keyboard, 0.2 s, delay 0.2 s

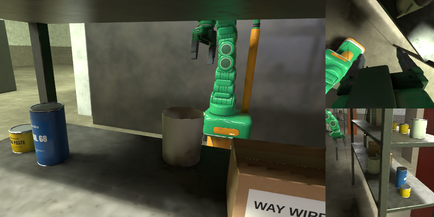R 172 38 902, -8 97 -24, -80 -21 -57, 94. Camera 333, 1 28 96, 100 -2 0

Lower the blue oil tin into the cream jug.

> a40 f9 s22 k6 e6
